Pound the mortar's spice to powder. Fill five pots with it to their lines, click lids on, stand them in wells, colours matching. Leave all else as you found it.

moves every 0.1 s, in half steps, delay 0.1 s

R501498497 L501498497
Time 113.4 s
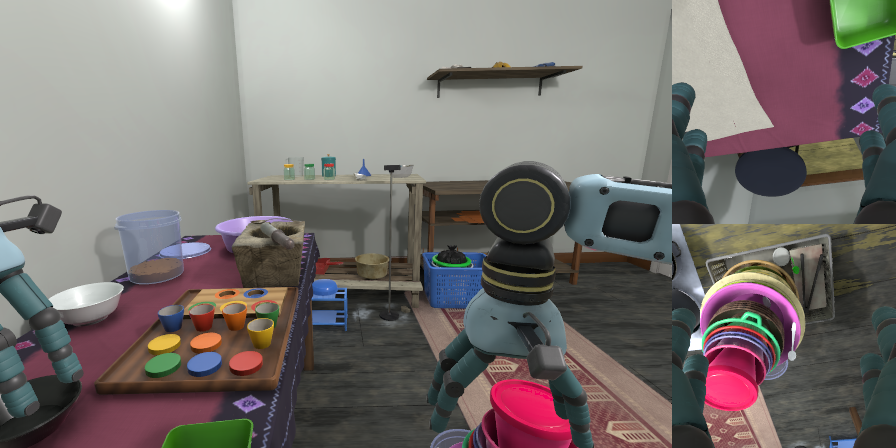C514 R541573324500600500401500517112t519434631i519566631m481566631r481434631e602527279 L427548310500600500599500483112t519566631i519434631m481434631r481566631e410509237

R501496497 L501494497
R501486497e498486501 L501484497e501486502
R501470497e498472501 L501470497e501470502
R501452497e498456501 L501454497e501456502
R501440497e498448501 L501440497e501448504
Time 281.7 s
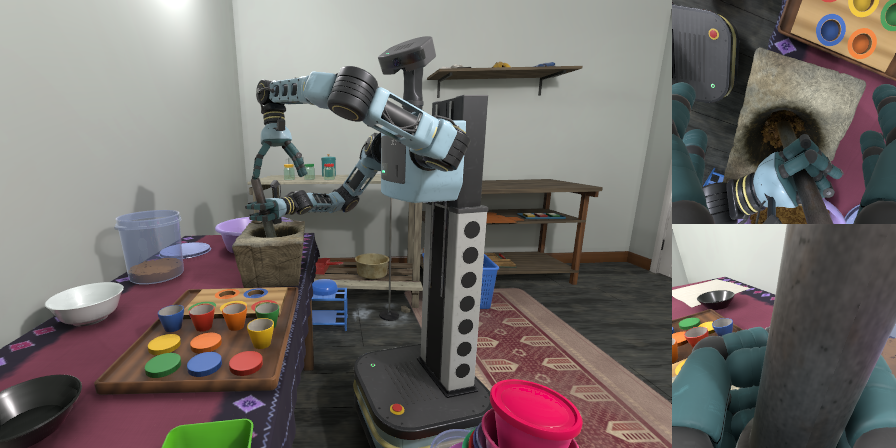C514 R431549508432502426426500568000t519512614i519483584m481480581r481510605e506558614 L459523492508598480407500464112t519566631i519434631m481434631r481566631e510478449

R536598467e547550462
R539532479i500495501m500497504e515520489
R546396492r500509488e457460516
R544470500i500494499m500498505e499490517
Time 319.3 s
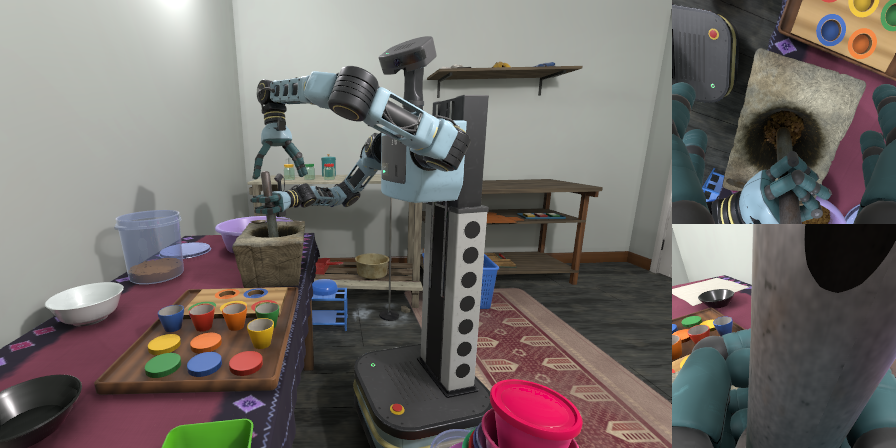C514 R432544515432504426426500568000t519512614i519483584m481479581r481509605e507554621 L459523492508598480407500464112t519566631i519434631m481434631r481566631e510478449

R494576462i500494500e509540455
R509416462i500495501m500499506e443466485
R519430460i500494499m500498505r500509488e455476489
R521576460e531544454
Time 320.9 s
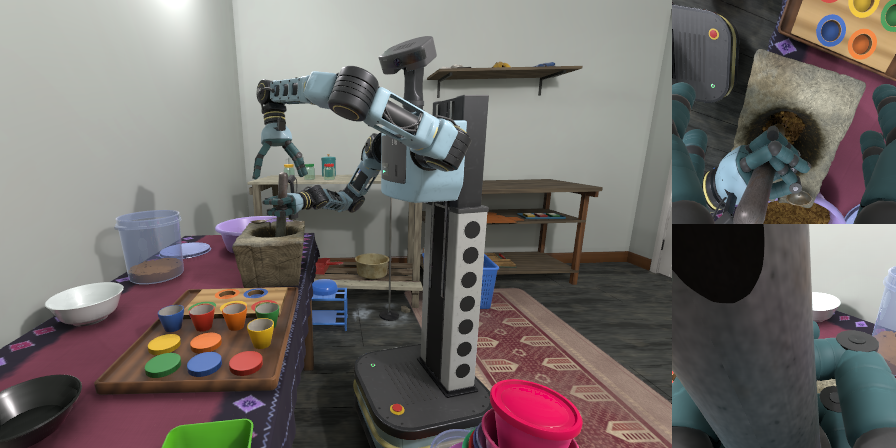C514 R444544511432503427427500568000t519512614i519483584m481480581r481510604e512558620 L460523492508598481407500464112t519566631i519434631m481434631r481566631e510478449

R497594537e549512522
R489438531e457438543
R489332525m500496501r500509488e393386558
R493340517507500496500m500496502r500509488e401396546
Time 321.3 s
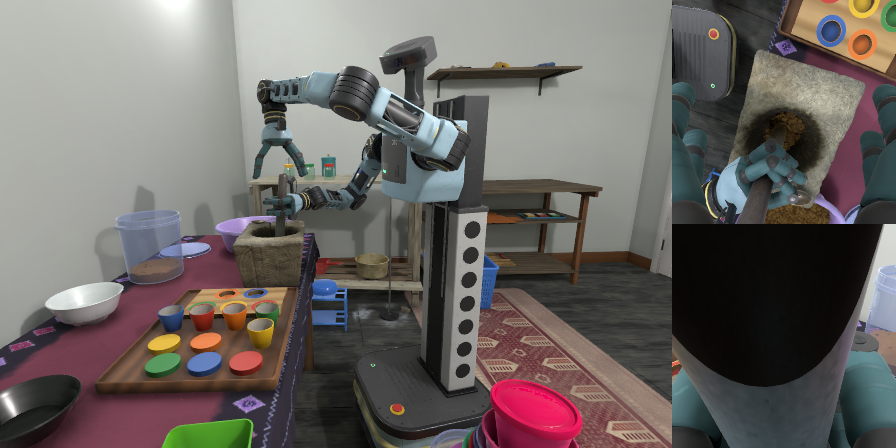C514 R442543516432503427427500568000t519512614i519483584m481479581r481510605e512555624 L460523491507598481407500464112t519566631i519434631m481434631r481566631e510478449

R505410509r500509488e443432525
R509462501e475468512
Re487486504
Rm500497503e490490503
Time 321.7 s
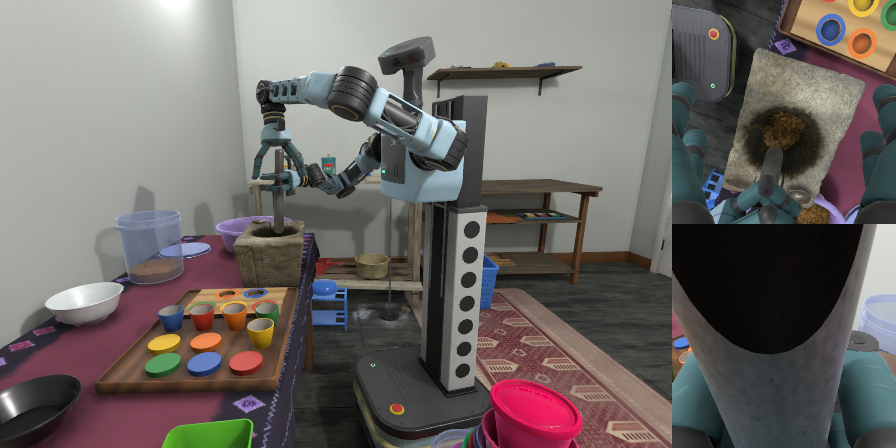C514 R442533517432504427427499568000t519512614i519483584m481479581r481510605e506548627 L460523492507598480407500464112t519566631i519434631m481434631r481566631e510478449

Re490490503
Rm500497504e491488505
Re491488505
Rm500498504e490490503
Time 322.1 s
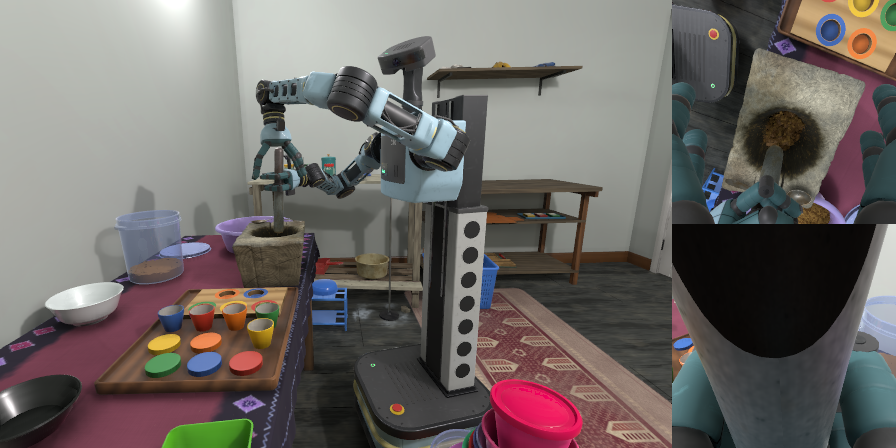C514 R442533517432504427426499568000t519512614i519483584m481479581r481510605e506548627 L459523492508598480407500464112t519566631i519434631m481434631r481566631e510477449

R497552503503500497500m500498505e518518498
R482676508e578580475
R476712512e589590463
R477564505e505508496
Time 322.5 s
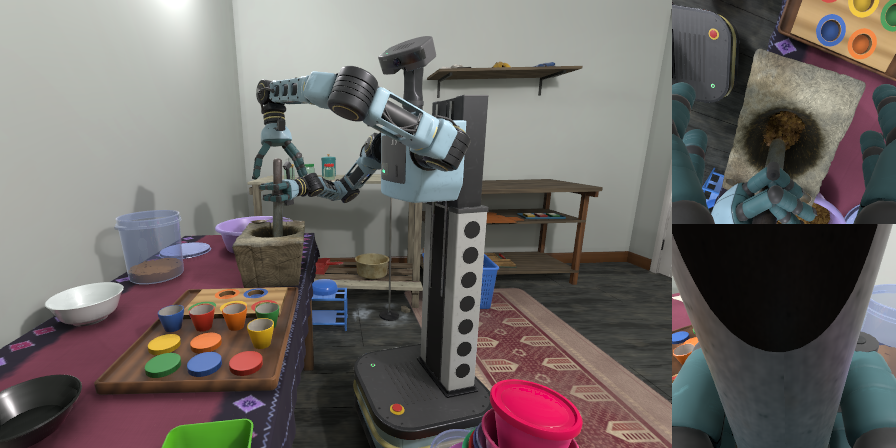C514 R439552518432503426426500568000t519512614i519483584m481479581r481510605e516558623 L460523492507598480407500464112t519566631i519434631m481434631r481566631e510478449

R479388499e418424520
R472454490i500494500m500498505r500509488e442464504
R470600485i500494499e515542455
R479572475i500495500e499530465
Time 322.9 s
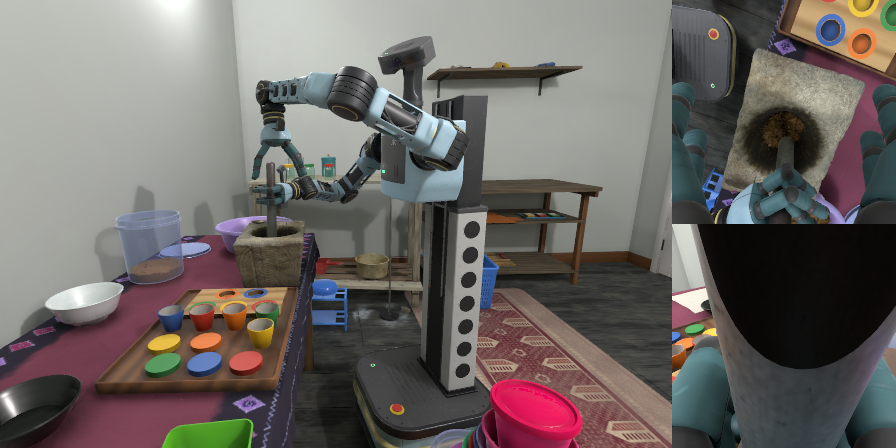C514 R433550517432504426426500568000t519512614i519483584m481479581r481510605e511556622 L459523492508598480407500464112t519566631i519434631m481434631r481566631e510478449

R488408468i500495501e426450492
R495436464i500494499e438466491
R495582459e514542447
R509576462i500494500e514538460
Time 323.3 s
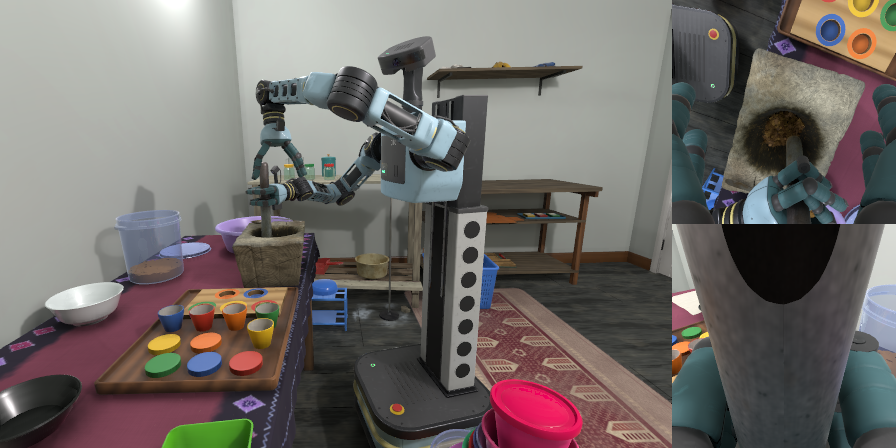C514 R430549511432504427427500568000t519512614i519483584m481480581r481510605e507557617 L459523492508598480407500464112t519566631i519434631m481434631r481566631e510478449

R520416464i500495501r500509488e446464488
R529432467i500494499m500499506e461474496
R533578466e543546463
R541570476i500494500e538540480
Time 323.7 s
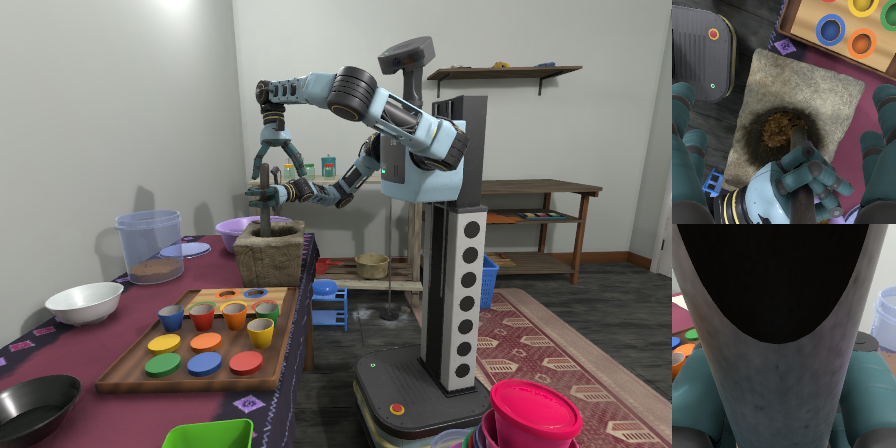C514 R433550506432504427427500568000t519512614i519483584m481480581r481510605e506559613 L459523492508598480407500464112t519566631i519434631m481434631r481566631e510478449

R546410487i500495501m500498505r500509488e463468510
R546432500i500494499e478472524
R545580502e565536498
R544572513i500495501m500497504e554526516
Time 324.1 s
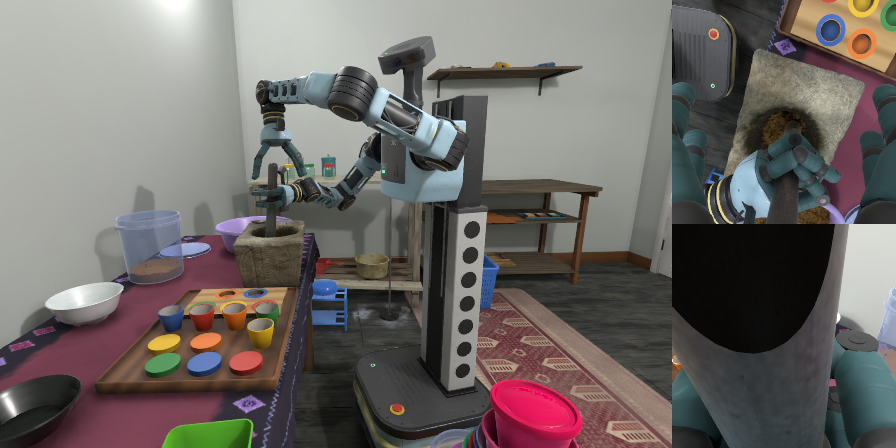C514 R439550504432505427427500568000t519512614i519483584m481480581r481511604e509561613 L459523492508598480407500464112t519566631i519434631m481434631r481566631e510478449

R539408523m500497503e467454540
R531424532i500496501m500496503e474454550
R526574534m500496502e563518520
R520590536e559516527
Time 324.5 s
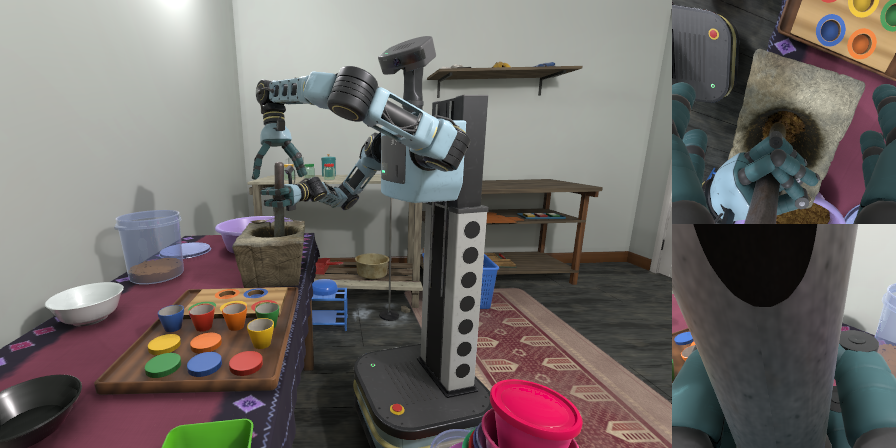C514 R444549509432504427427500568000t519512614i519483584m481480581r481511604e513560618 L459523492508598481407500464112t519566631i519434631m481434631r481566631e510478449

R508424537m500495501e463440550
R496406539e445426558
R486548536e525498519
R485612532m500495500e559532500
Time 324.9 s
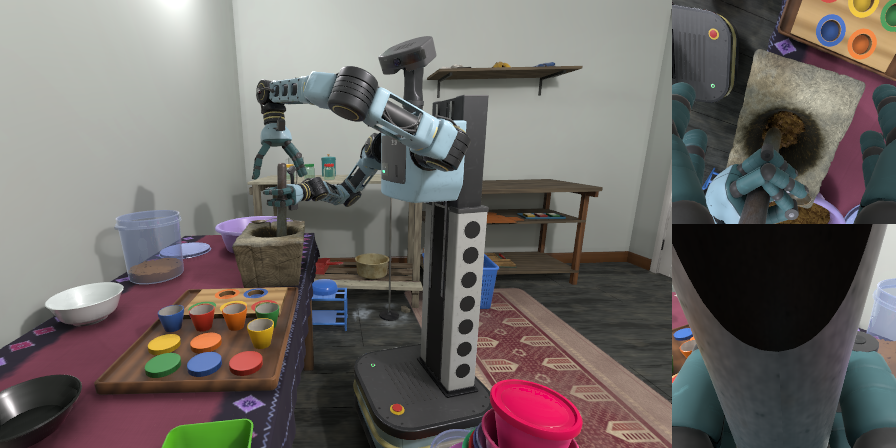C514 R443547515432504427426500568000t519512614i519483584m481480581r481510605e513556623 L459523492508598480407500464112t519566631i519434631m481434631r481566631e510478449

R482480523e483474520
R478386517m500495500r500509488e422420538
R465494515m500495501r500509488e472478511
R467608509m500495501r500509488e526532475
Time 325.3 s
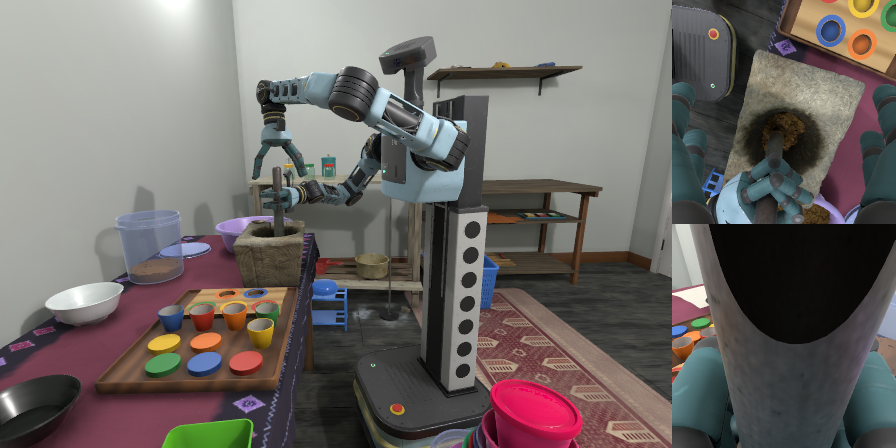C514 R438545518432504426426500568000t519512614i519483584m481479581r481510606e512554625 L459523492508598480407500464112t519566631i519434631m481434631r481566631e510478449

R472536497e484500488
R478382484m500496502r500509488e420438505
R476448476i500494499m500497503e450480487
R476596470r500509488e521552443
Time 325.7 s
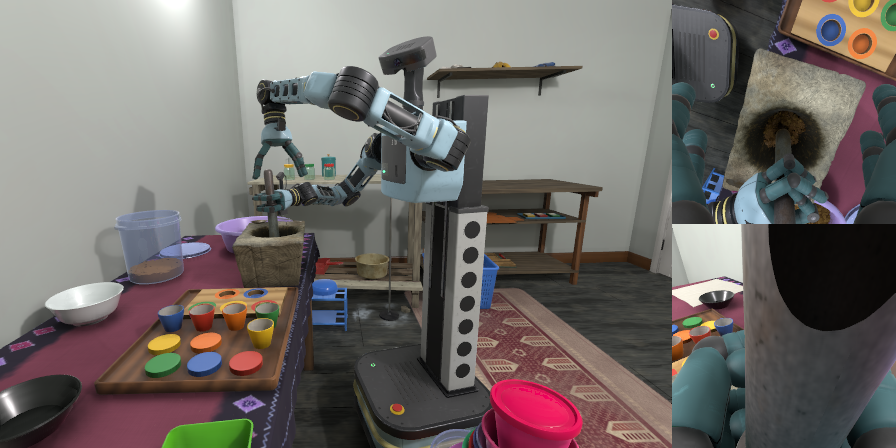C514 R433543516432503427427500568000t519512614i519483584m481479581r481509606e508554622 L459523492508598480407500464112t519566631i519434631m481434631r481566631e510478449

R489566466i500495500m500498504e507538456
R501408464i500495501m500498505e438466484
R508444460i500494499e457484482
R512586458m500499506r500509488e528546449
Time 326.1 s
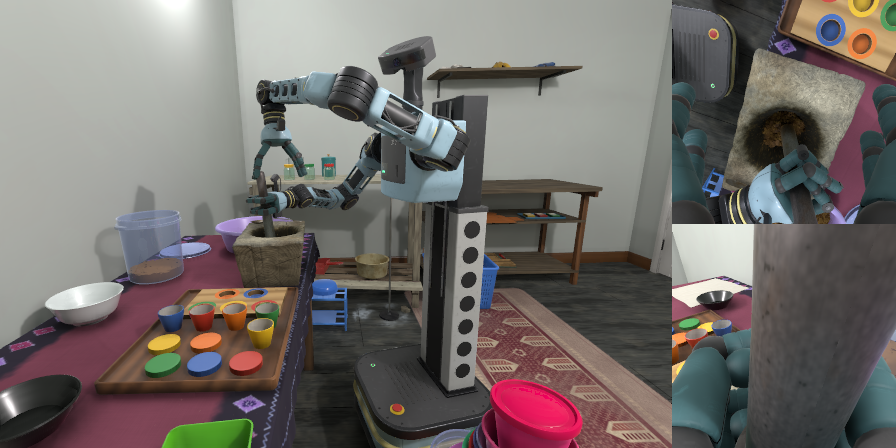C514 R430544510432503427427500568000t519512614i519483584m481479581r481509605e505557616 L459523492508598480407500464112t519566631i519434631m481434631r481566631e510478449

R524562463i500495501e519534467
R533410471e454470494
R538446475i500494499m500499506r500509488e477486501
R543590478e559544475
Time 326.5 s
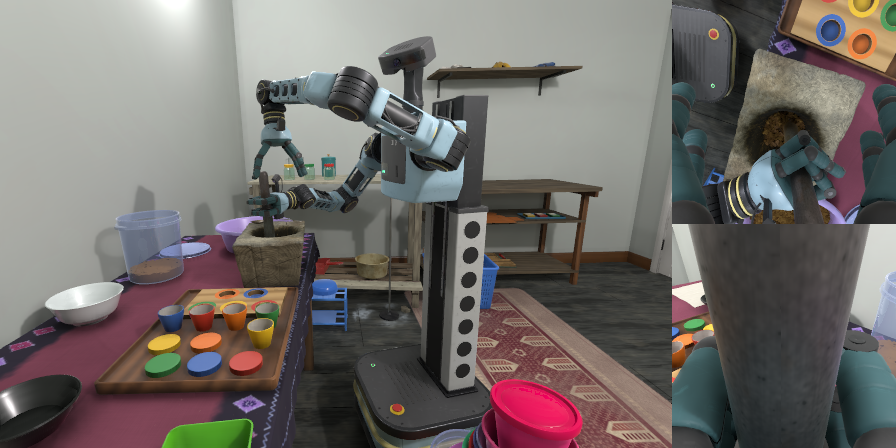C514 R434544505432504427427499568000t519512614i519483584m481480581r481510605e506559612 L459523492508598480407500464112t519566631i519434631m481434631r481566631e510478449

R548562491i500494500e543530497
R547402504i500495501m500498505e468466523
R543444516i500494499r500508488e488476533
R542586518i500495501e570528509
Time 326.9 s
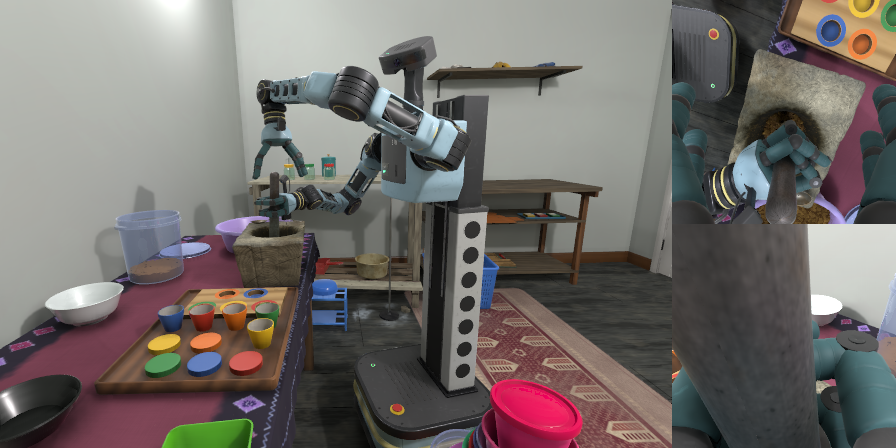C514 R440544505432504427427500568000t519512614i519483584m481480581r481511604e509561612 L459523492508598481407500464112t519566631i519434631m481434631r481566631e510478449

R536560526i500496501m500497504e547512529
R527384531e450440548
R517318528m500497503e405412552
R513352515m500496503e418428533
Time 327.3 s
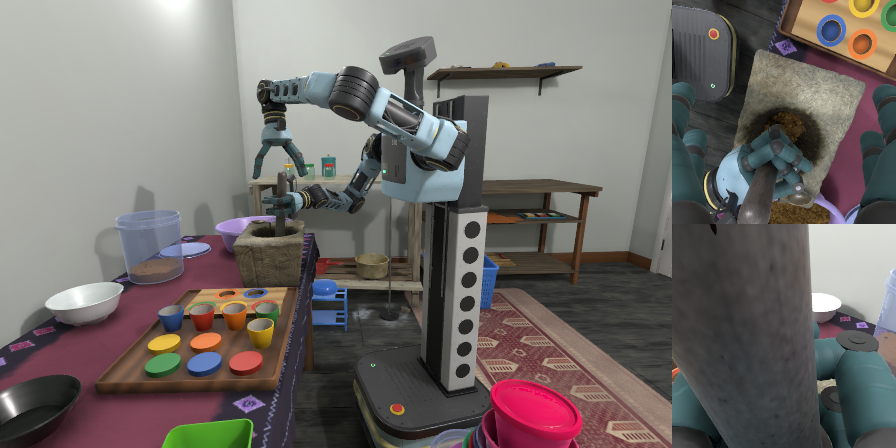C514 R444540509432504427427500568000t519512614i519483584m481480581r481511604e510558618 L460523492508598481407500464112t519566631i519434631m481434631r481566631e510478449

R514436506505498496500m500496502e459462515
Re481482506
R506484500e487488504
R504490499m500495501e489492504
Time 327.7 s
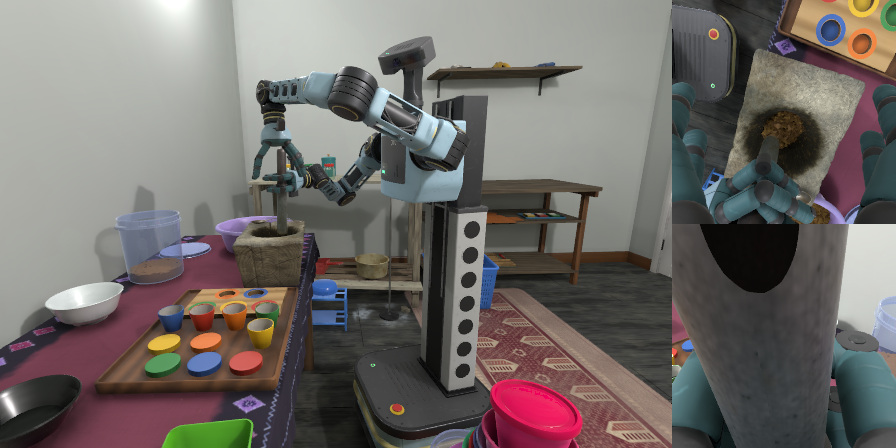C514 R445533510433504426426500567000t519512614i519483584m481480581r481511604e506555619 L460523492507598480407500464112t519566631i519434631m481434631r481566631e510478449

Re488492502
Re488492502
Re489490504
Re489490504
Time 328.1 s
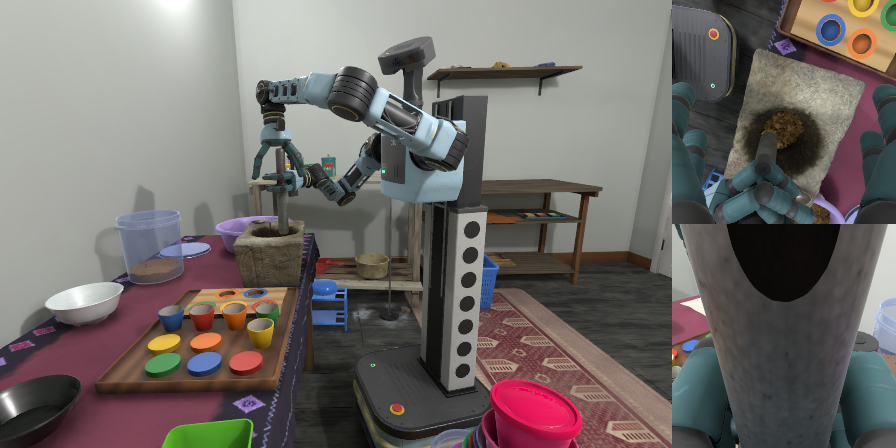C514 R445533510433504426426500567000t519512614i519483584m481479581r481510604e506555619 L460523492508598480407500464112t519566631i519434631m481434631r481566631e510478449

R502554506e525512507
R499678517503502497500m500496502e600560497
R500706527e615564499
R496538533e514486531
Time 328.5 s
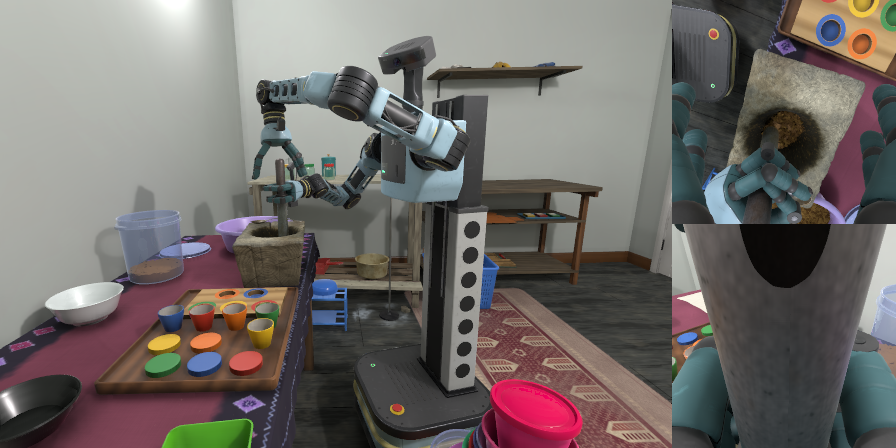C514 R444552512432503427427500568000t519512614i519483584m481479581r481510604e518562619 L460523492508598481407500464112t519566631i519434631m481434631r481566631e510478449

R493398532505500496500e433422553
R479488532m500497503r500509488e473464534
R477614526e537520497
R473552515e500496506
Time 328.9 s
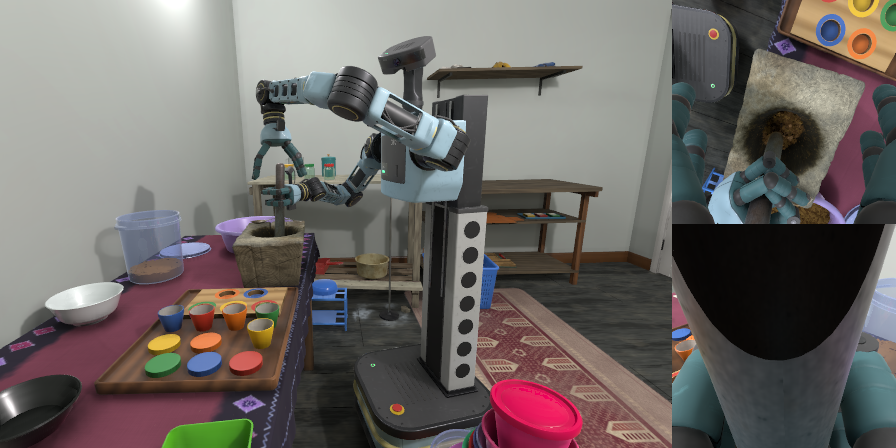C514 R440552517432504427427500568000t519512614i519483584m481479581r481510605e517559623 L459523492508598480407500464112t519566631i519434631m481434631r481566631e510478449

R475386506m500497504e415420529
R469440502507500496500m500498504r500509488e431446520
R465586496r500509488e505526471
R474588485e503528472
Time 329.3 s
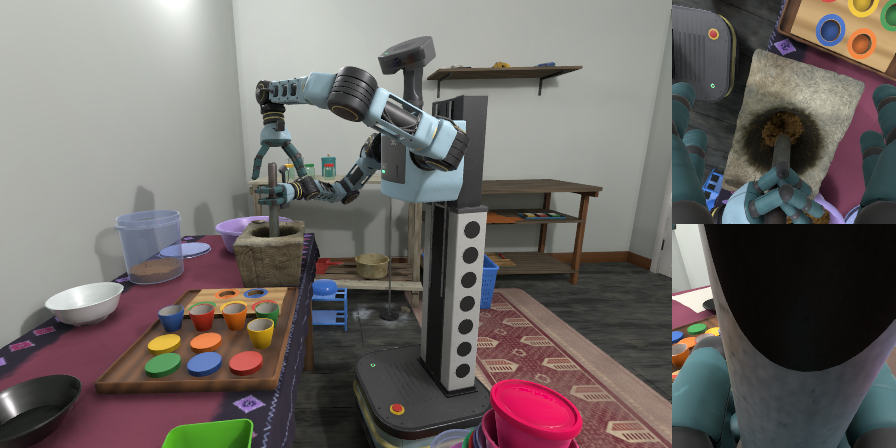C514 R434550517432504427426500568000t519512614i519483584m481479581r481509605e512556623 L459523492508598480407500464112t519566631i519434631m481434631r481566631e510478449

R482420476e431452495
R490388470i500494499e422446500
R488498470m500499505e483508472
R495656470e553574437
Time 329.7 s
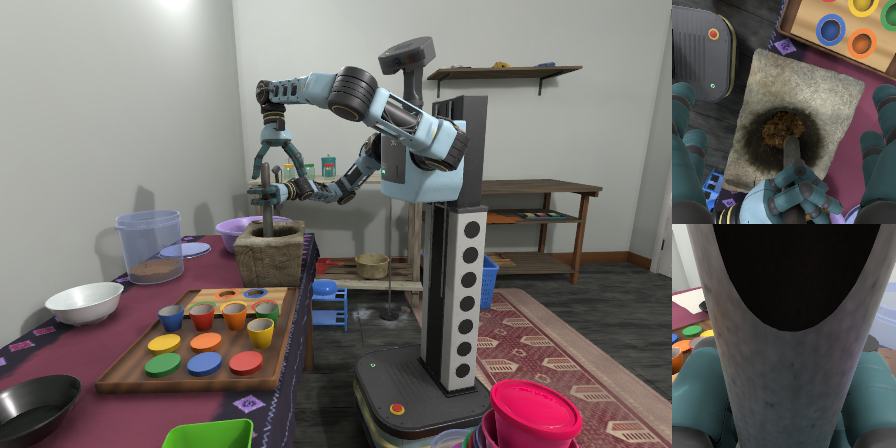C514 R431545513432504426426500568000t519512614i519483584m481479581r481510605e506554619 L459523492508598480407500464112t519566631i519434631m481434631r481566631e510478449

R503570470i500495501r500509488e517538461
R514388466i500496501e435456494
R522420464i500494499r500509488e454474494
R526572462e535544457
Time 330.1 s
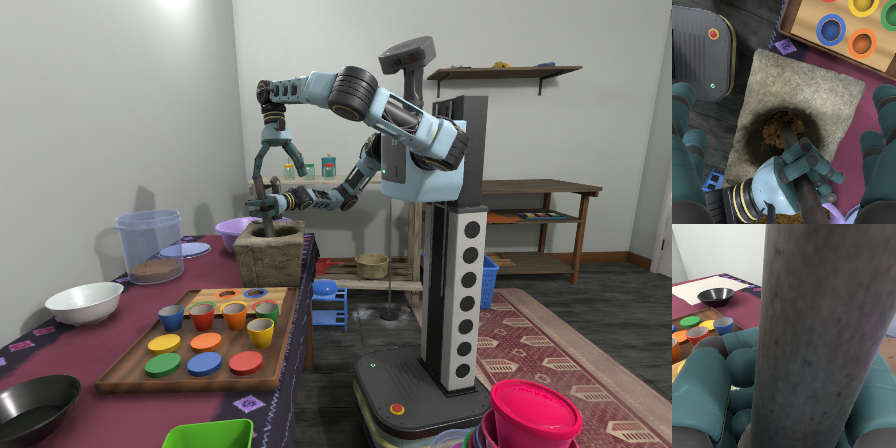C514 R431544508432504426426500568000t519512614i519483584m481480581r481511604e504557614 L459523492508598480407500464112t519566631i519434631m481434631r481566631e510478449

R536572469m500498504e534538474
R543412482i500495501m500497504e461470504
R544432492i500494499m500498505r500508488e478478516
R544578494e563540488
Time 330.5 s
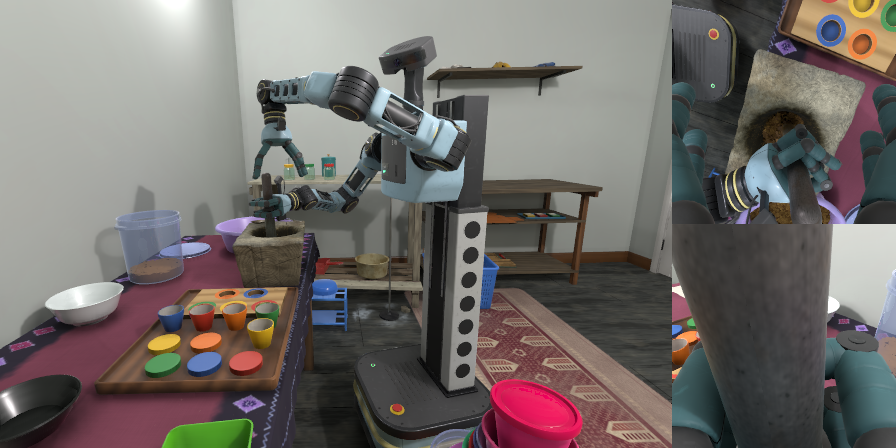C514 R436544504432504427427500568000t519512614i519483584m481480581r481511604e506559612 L459523492508598480407500464112t519566631i519434631m481434631r481566631e510478449

R545572504i500494500m500497504e552530506
R543408516i500495501m500496503e469462533
R538432526i500496501m500496502e481464544
R533576529e567520518
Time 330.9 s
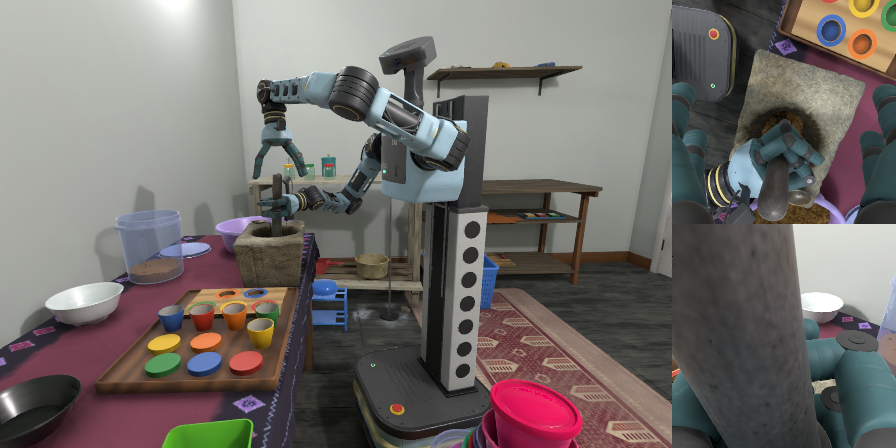C514 R442545506432504427427500568000t519512614i519483584m481480581r481511604e510560614 L460523492508598481407500464112t519566631i519434631m481434631r481566631e510478449

R526572534m500495501e552510532
R516410537e458440553
R503428541e463444556
R496574539502500499500e545508517
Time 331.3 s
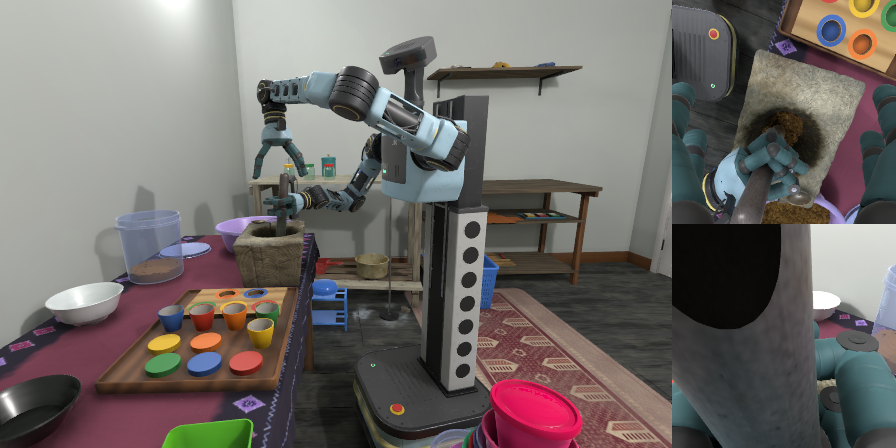C514 R444545512432504426426500568000t519512614i519483584m481479581r481510604e512558620 L460523492507598481407500464112t519566631i519434631m481434631r481566631e510478449

R492596534e547514516
R488442527m500495501e457444537
R480396523505500496500m500495501r500509488e424420545
R467526521r500509488e490490509
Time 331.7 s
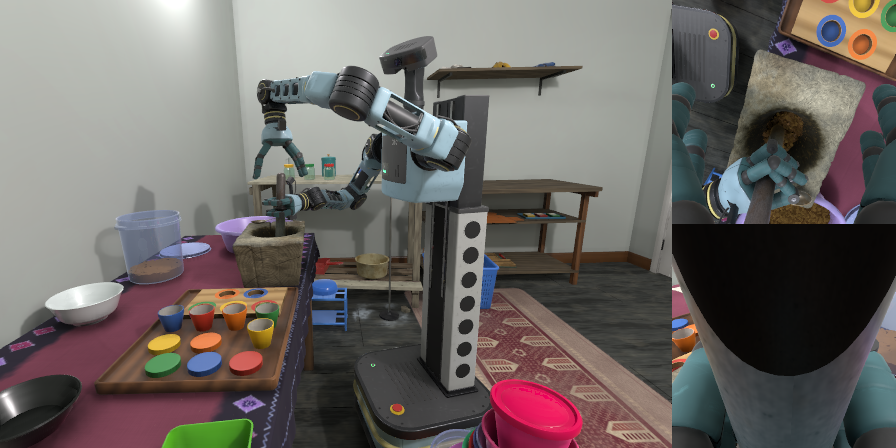C514 R441546516432503427427500568000t519512614i519483584m481479581r481509605e513556624 L460523491508598481407500464112t519566631i519434631m481434631r481566631e510478449

R471608514m500496502r500509488e528528483
R473502500m500496503e468480500
R476384491m500497503r500509488e414428515
R467478483i500494499m500497504e460488488
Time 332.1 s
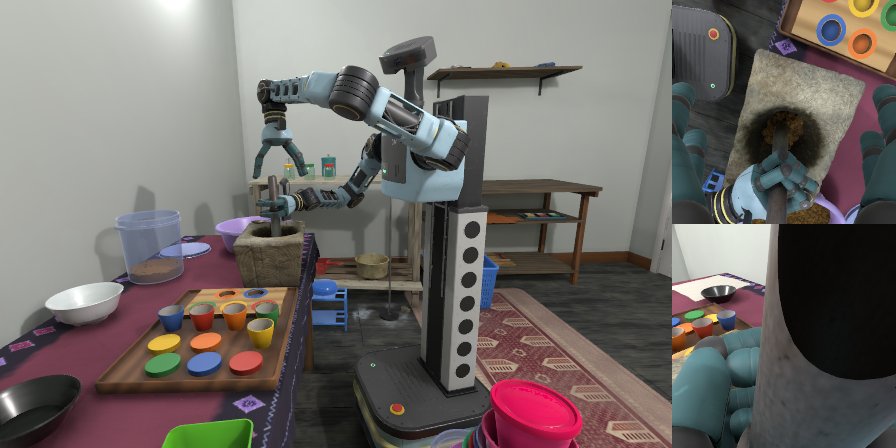C514 R435549517432504427427500568000t519512614i519483584m481479581r481509606e511555623 L460523492507598480407500464112t519566631i519434631m481434631r481566631e510478449

R472604478m500498505e519548450
R484536469i500495501e487518466
R497392465m500499506e424448493
R500456460i500494499e457484482
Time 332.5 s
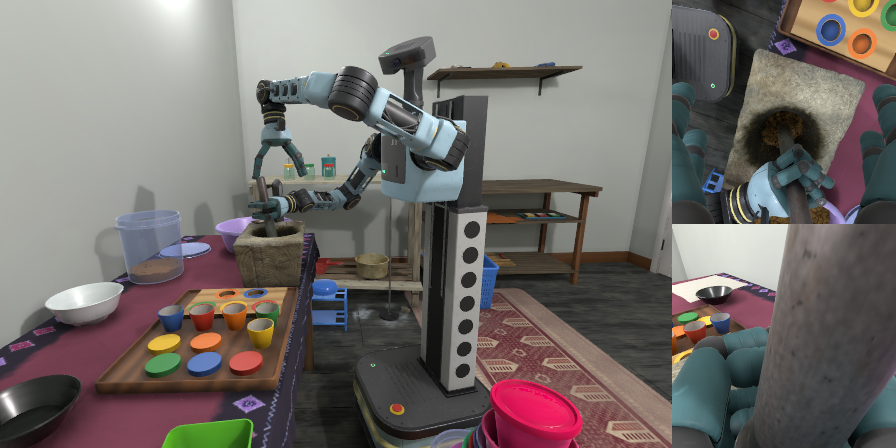C514 R431550513432504426426500568000t519512614i519483584m481479581r481509605e508557618 L460523492507598480407500464112t519566631i519434631m481434631r481566631e510478449

R504596459e526550445
R515548462i500494500m500499506e508528466
R529402466i500495501r500509488e446462494
R534458470i500494499e477488495
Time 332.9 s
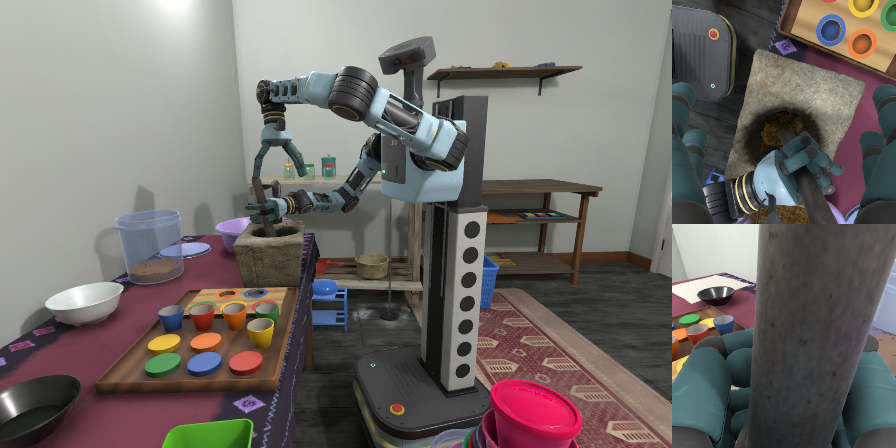C514 R431550507432505427427500568000t519512614i519483584m481480581r481510605e506559613 L460523492507598480407500464112t519566631i519434631m481434631r481566631e510478449

R539598473e555550468
R543550484i500494500m500498505e531528492
R545378496i500495501e449452517
R535318504i500494499r500508488e413420530
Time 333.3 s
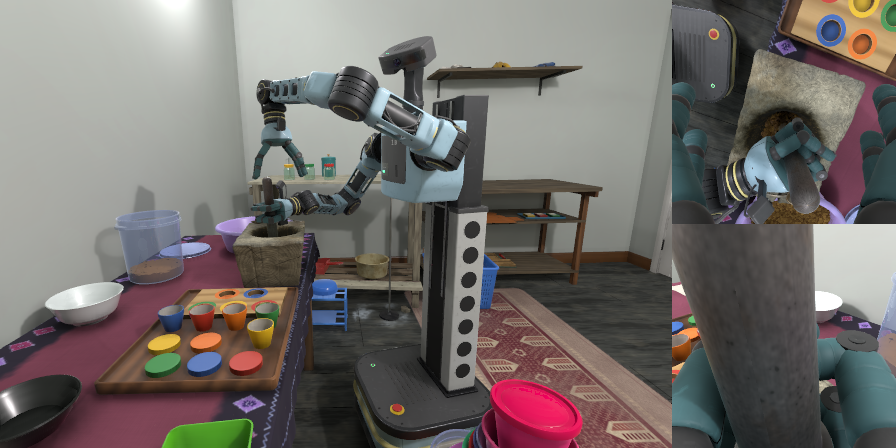C514 R437549504432505427427500568000t519512614i519483584m481480581r481511604e508561612 L460522492507598481407500464112t519566631i519434631m481434631r481566631e510478449

R526364502m500498505e431434520
Ri500495501m500497504e466464511
Ri500496501
Rm500497503
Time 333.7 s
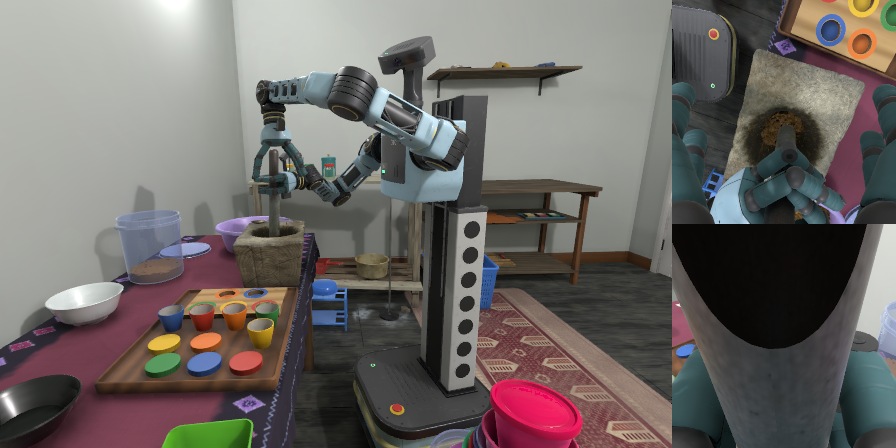C514 R440533504432504427426500568000t519512614i519483584m481480581r481511604e501554614 L460523492507598480407500464112t519566631i519434631m481434631r481566631e510478449

R504492499m500496503
Rm500496502
R506492500505500496500
hold
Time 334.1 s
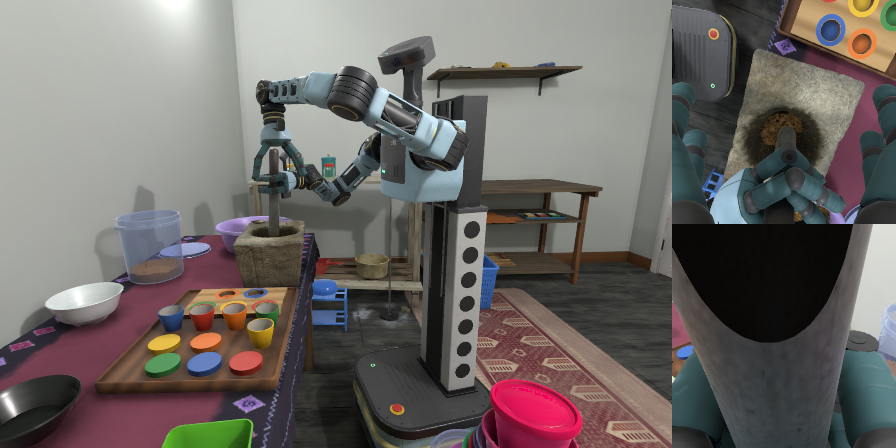C514 R440533504432504426426500568000t519512614i519483584m481480581r481510605e501554614 L459523492508598480407500464112t519566631i519434631m481434631r481566631e510477449

R504494501m500495501
hold
R506570500e530526503
R516702503503500497500e615586484
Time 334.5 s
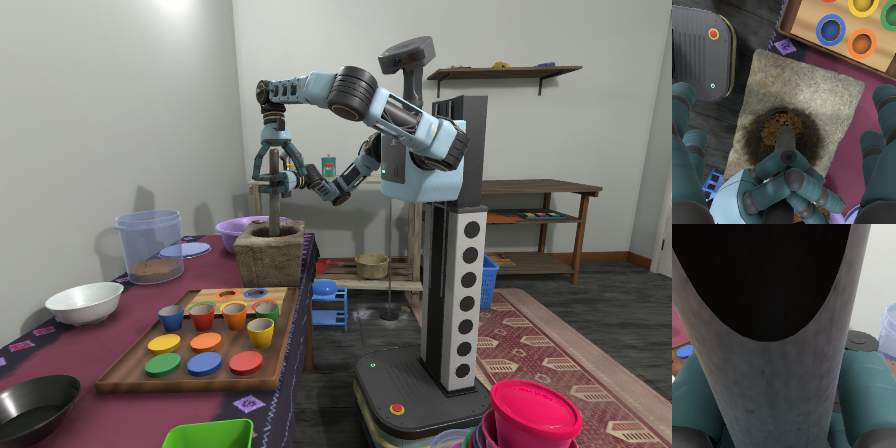C514 R440535504432504427426500568000t519512614i519483584m481479581r481510605e501555614 L460523492508598480407500464112t519566631i519434631m481434631r481566631e510477449

R529682512e609574499
R533486525e507484534
R534412533m500496502e463444554
R522530535e532496534
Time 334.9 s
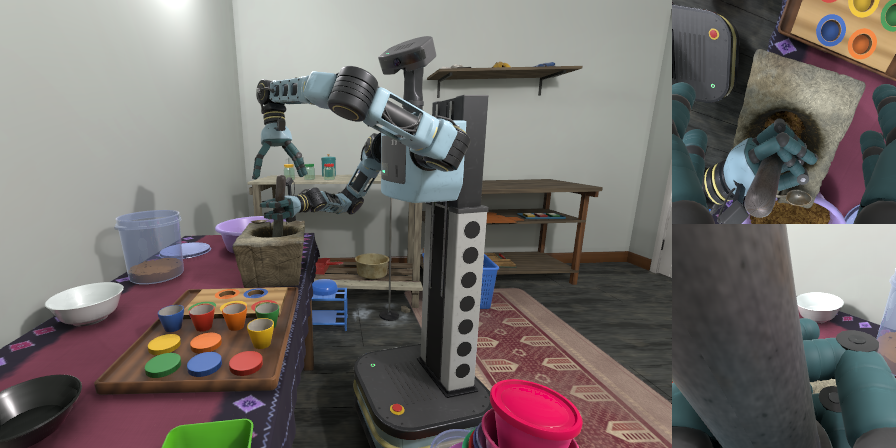C514 R443545508432503426426500568000t519512614i519483584m481479581r481510605e511560617 L460523492507598481407500464112t519566631i519434631m481434631r481566631e510478449

R518610536e568522522
R503484537m500497503e491464543
R497390537e436418556
R480498536m500497504r500509488e491474532
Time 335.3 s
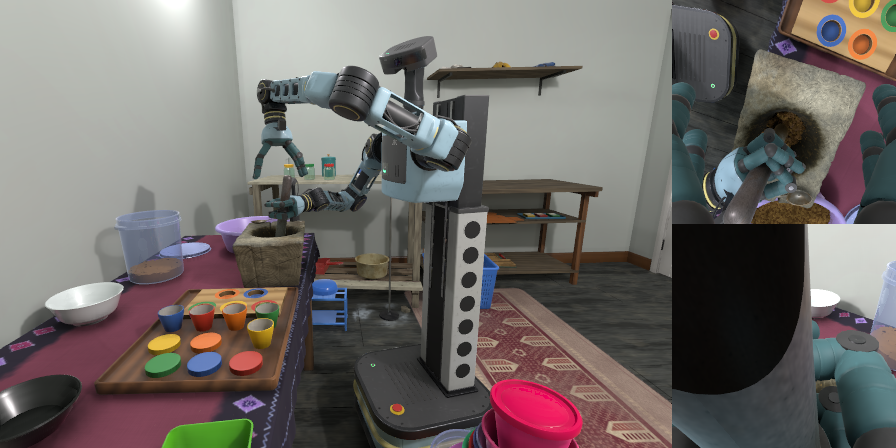C514 R444547513432504426426500568000t519512614i519483584m481479581r481510605e513557622 L460523491507598481407500464112t519566631i519434631m481434631r481566631e510478449

R481616531e552528498
R480540521m500498504e504492513
R479380513m500498505e417412537
R470440510m500498505r500509488e436442525
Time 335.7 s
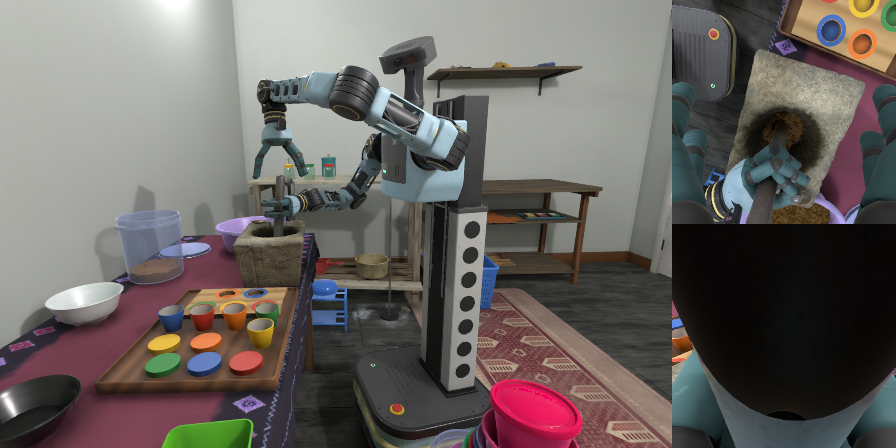C514 R440550517432503426426501568000t519512614i519483584m481479581r481509606e514556624 L460522491507598481407500464112t519566631i519434631m481434631r481566631e510478449

R464592505m500498505r500509488e519532473
R472588497e518538471
R479424486m500499506e442462496
R484398476i500494500e429452500
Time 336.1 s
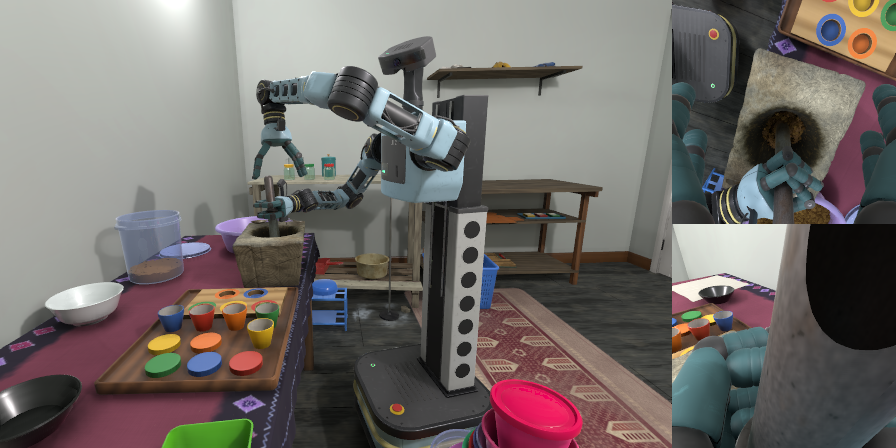C514 R434553517432505426426501568000t519512614i519483584m481479581r481509606e512557622 L460522492507598480407500464112t519566631i519434631m481434631r481566631e510478449

R477542468i500494499e496528455
R488600464r500509488e521552447
R500458462i500495501m500498505e459486476
R513406462504500499500e439462492
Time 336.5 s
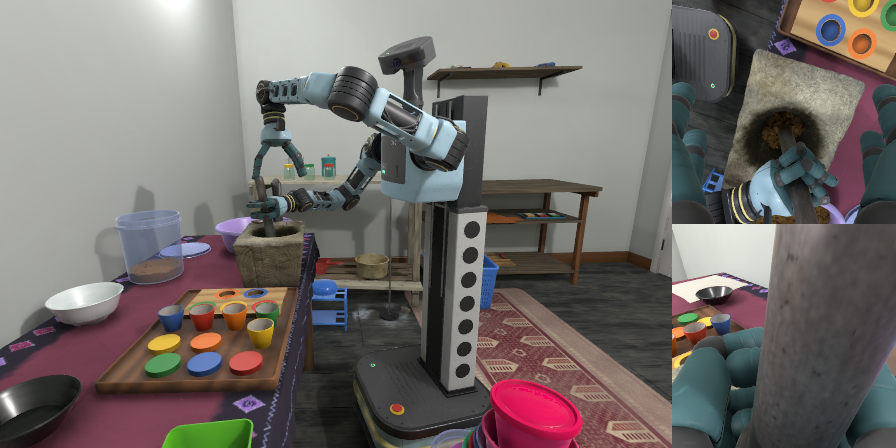C514 R430554511432505427426501568000t519512614i519483584m481480581r481510605e509559616 L460523492507598480407500464112t519566631i519434631m481434631r481566631e510478449

R514536460i500494499e509528462
R526596462m500498504e537550459
R533456471503500497500i500495501m500497504e477490488
R542402480i500494499m500497504r500509488e459466509
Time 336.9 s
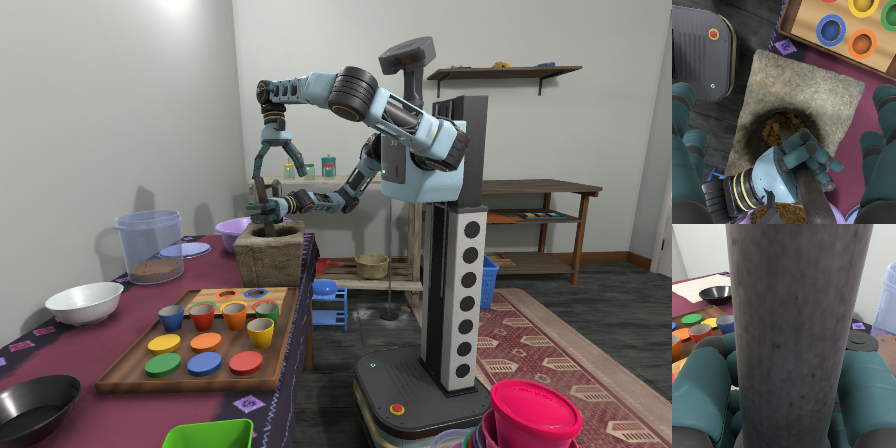C514 R433554506432506427427500568000t519512614i519483584m481480581r481510604e508561611 L460522492507598480407500464112t519566631i519434631m481434631r481566631e510478449

R543536482e536526488
R548594491e562544491
R544454505i500495501m500497503e489484518
R543404516i500496501e466458538
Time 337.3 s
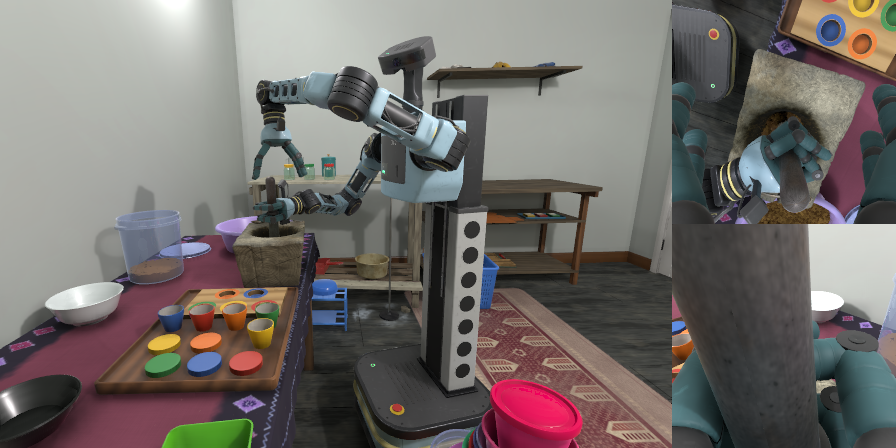C514 R439554504432506427427500568000t519512614i519483584m481480581r481510605e512563611 L460522492507598480407500464112t519566631i519434631m481434631r481566631e510478449

R536536522e545510521
R536594528e568524522
R524454534m500496503e488464546
R517400539m500496502e454436559
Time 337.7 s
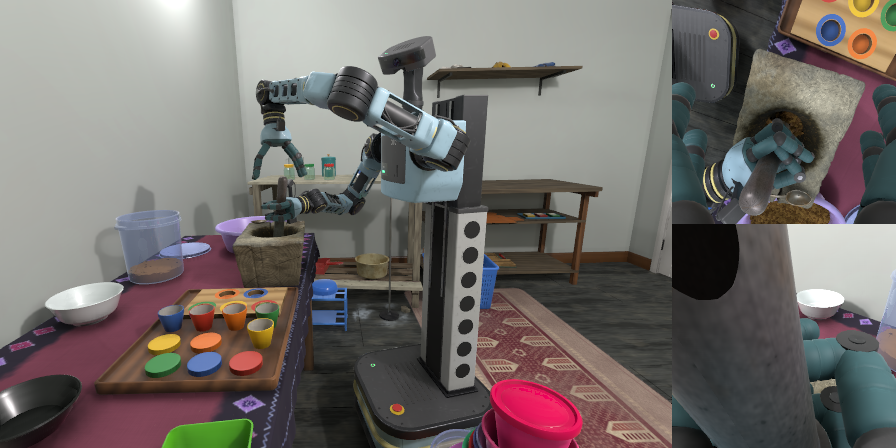C514 R444553508432505427427500568000t519512614i519483584m481480581r481510605e516563616 L460522492507598481407500464112t519566631i519434631m481434631r481566631e510478449

R504528539e525492532
R502610537e562520518
R492490534e489466537
R486382530m500495501e424414552
